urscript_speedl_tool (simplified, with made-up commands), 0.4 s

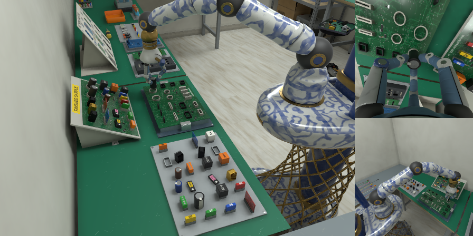R -120 600 1044, 0 100 0, -100 0 -8, 24, tips 0 -20 146, 18 10 147, -18 10 146. Base. Camera 697, -1 62 79, 100 2 0

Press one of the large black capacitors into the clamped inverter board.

speedl(in_tool([-0.025, 0.007, 0.040, -0.02, 0.00, 0.10]), a=5)
rq_move(238)
set_thumb([0.000, 0.000, 0.000])
set_index([0.000, 0.000, 0.000])
set_middle([0.000, 0.000, 0.000])
set_base([0.000, 0.000, 0.000])
